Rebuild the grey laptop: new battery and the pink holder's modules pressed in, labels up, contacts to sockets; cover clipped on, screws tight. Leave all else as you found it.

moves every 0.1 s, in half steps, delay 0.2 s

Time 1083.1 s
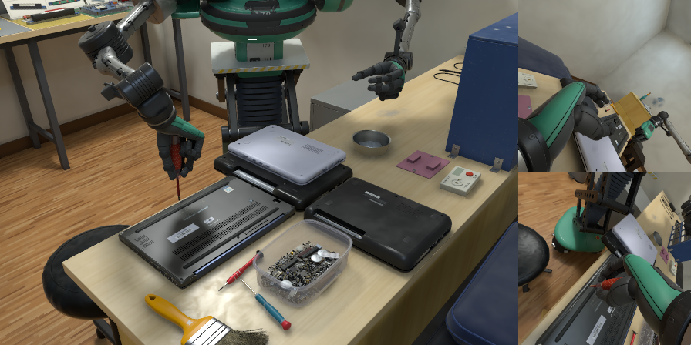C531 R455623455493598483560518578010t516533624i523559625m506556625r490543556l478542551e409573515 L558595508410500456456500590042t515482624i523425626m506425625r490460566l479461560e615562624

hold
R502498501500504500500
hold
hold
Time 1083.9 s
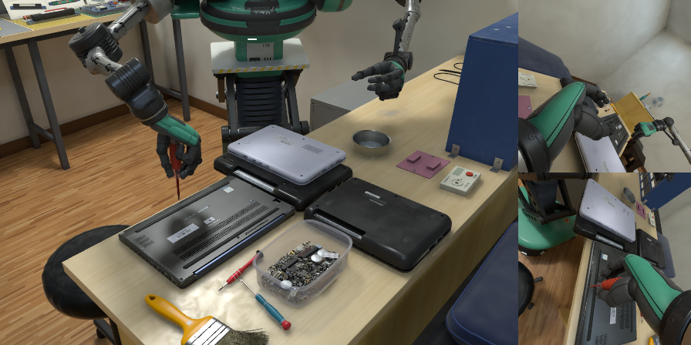C531 R455623455485598488590519540010t516533624i523559625m506556625r490543556l478542551e403575520 L558594509410500456456500590042t515482624i523425626m506425625r490460566l479461560e615562624

R500504500
hold
R499500502
hold
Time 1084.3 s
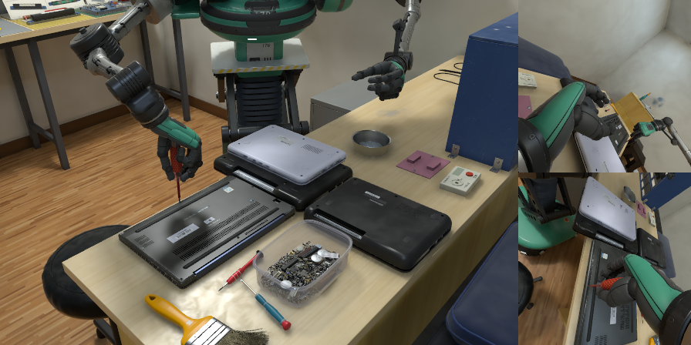C531 R455624454485598488590518540009t515533624i524559625m506556625r490543556l478542551e404576520 L558594508410500456456500590042t515482624i523425626m506425625r490460566l479461560e615562624

R500500500500502500500
R500502500500506500500
R500504500500508500500
R500506500500510500500
R500508500500512500500
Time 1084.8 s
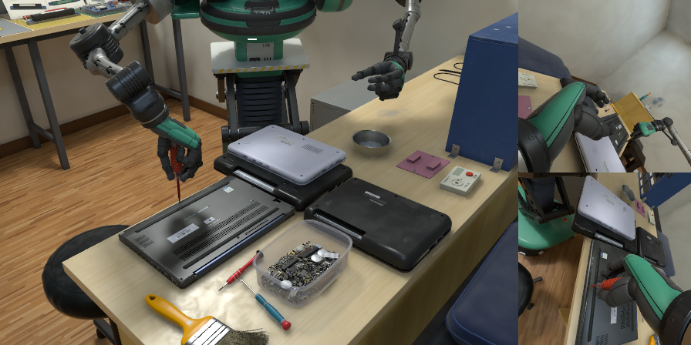C531 R455624455485598488591519537009t515533624i524558625m506556625r490543556l478542551e403576520 L558594509410500456456500590042t515482624i523425626m506425625r490460566l479461560e615562624

R498510499501512498500
R498512499501510498500
hold
R499512502500502500500
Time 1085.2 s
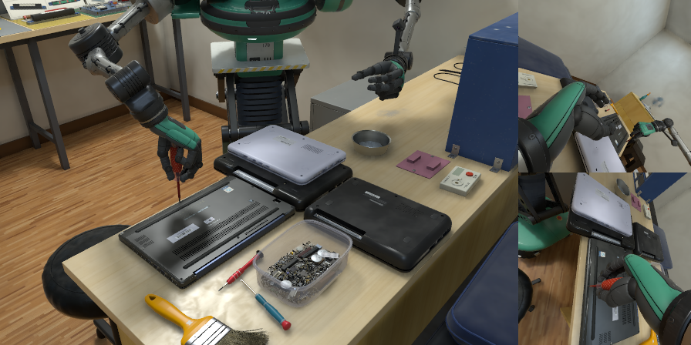C531 R455625454485598489594518530009t515533624i524558625m506556625r490543556l478542551e402576521 L558594509410500456456500590042t515482624i523425626m506425625r490460566l479461560e615562624

hold
hold
R500512500502510501500
R500512500502522501500
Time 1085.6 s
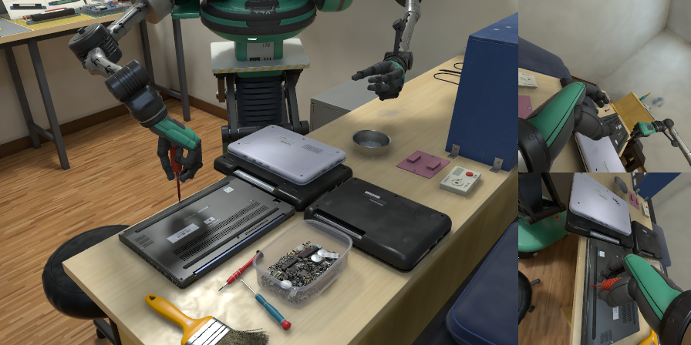C531 R455625454484598489594518528009t515533624i524558625m506556625r490543556l478542551e402576522 L558594509410500456456500590042t515482624i523425626m506425625r490460566l479461560e615562624

R497514500500526500500
R497514500501524498500
R497514500501516498500
hold
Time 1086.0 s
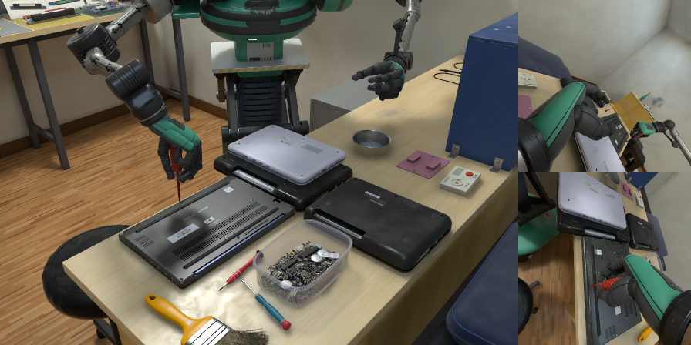C531 R455625454483598491597518515009t515533624i524558625m506556625r490543556l478542551e400577523 L558594509410500456456500590042t515482624i523425626m506425625r490460566l479461560e615562624

hold
R497512500502512501500
R497512500502522501500e489498507
R497512500503526500500e488496508
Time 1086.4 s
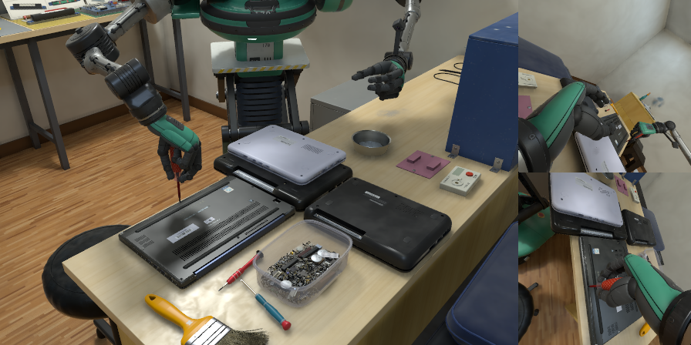C531 R455625454483598492598518509009t515533624i524558625m506556625r490543556l478542551e399577524 L558594509410500456456500590042t515482624i523425626m506425625r490460566l479461560e615562624

R497512500503524500500
R497512500502516501500
R499512502
hold
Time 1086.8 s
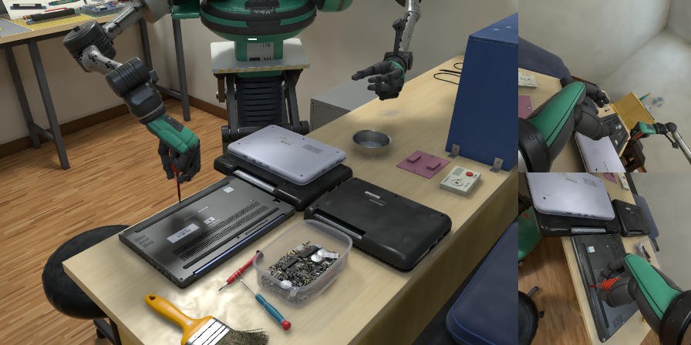C531 R455625454481598495598518492009t515533624i524558625m506556625r490543556l478542551e397576526 L558594509410500456456500590042t515482624i523425626m506425625r490460566l479461560e615562624

hold
R497512500501510498500
R497514500501522498500
R497514500502526501500
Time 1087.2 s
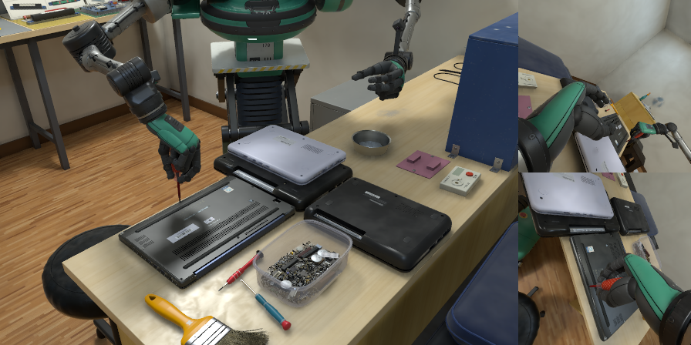C531 R455625454481598496598518490009t515533624i524558625m506556625r490543556l478542551e397576526 L558594509410500456456500590042t515482624i523425626m506425625r490460566l479461560e615562624

R499514502502524501500
R497514500502516501500
hold
hold
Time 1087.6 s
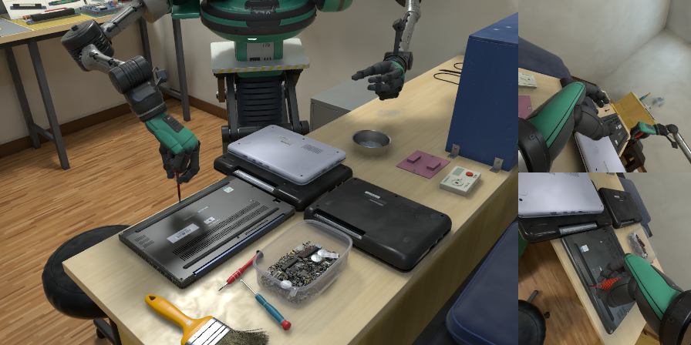C531 R455625454481598499595518474009t515533624i524558625m506556625r490543556l478542551e396576527 L558594509410500456456500590042t515482624i523425626m506425625r490460566l479461560e615562624

R499514502503512500500
R497514500503522500500
R497514500502526501500
R497514503502524501500
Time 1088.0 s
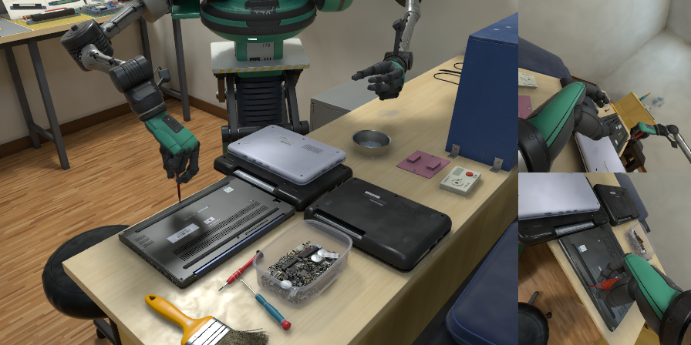C531 R455625454481598500593518467009t515533624i524558625m506556625r490543556l478542551e395576528 L558594509410500456456500590042t515482624i523425626m506425625r490460566l479461560e615562624

R497514503502516501500
hold
Rt504520493
hold
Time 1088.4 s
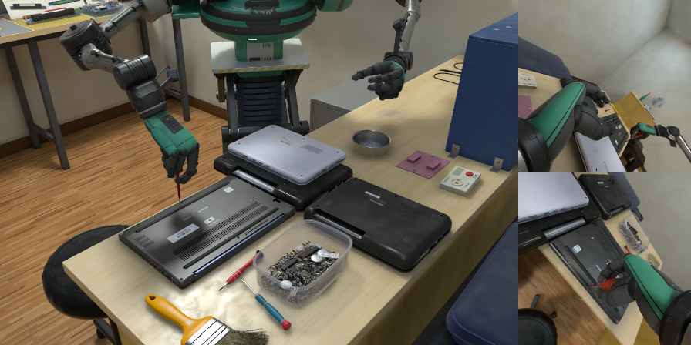C531 R455625454481598503587518455009t515533624i524558625m506556625r490543556l478542551e394576529 L558594509410500456456500590042t515482624i523425626m506425625r490460566l479461560e615562624

hold
hold
hold
R497514500503510500500
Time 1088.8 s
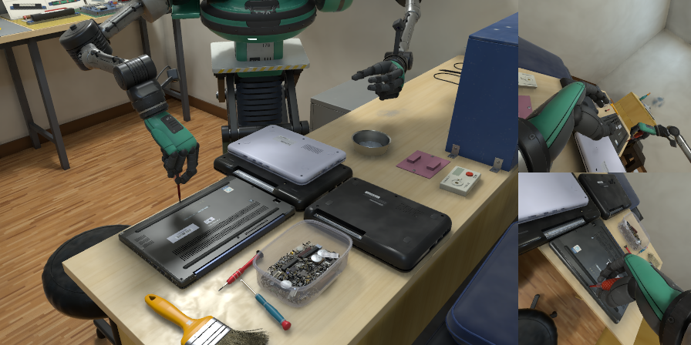C531 R455625454481598503587518455009t515533624i524558625m506556625r490543556l478542551e394576529 L558594509410500456456500590042t515482624i523425626m506425625r490460566l479461560e615562624

R497514500503522500500
R497514500502526501500
R497514500502524501500
R497514503502516501500
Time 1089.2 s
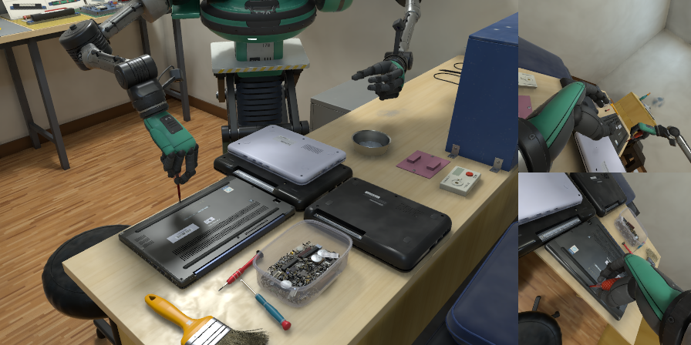C531 R455625454481598505582518446009t516533624i524558625m506556625r490543556l478542551e394576529 L558594509410500456456500590042t515482624i523425626m506425625r490460566l479461560e615562624

R497514503
hold
hold
R497514500503510500500
R497514500503522500500
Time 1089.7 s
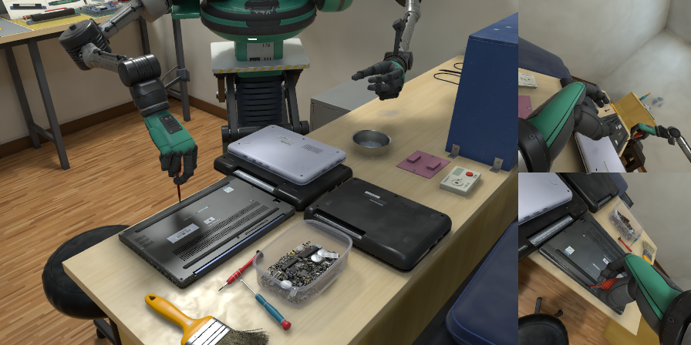C531 R455625454481598506577519439009t516533624i524558625m506556625r490543556l478542551e393576530 L558594509410500456456500590042t515482624i523425626m506425625r490460566l479461560e615562624

R497514500503526500500
R499514502502524501500
R499514502502516501500
hold
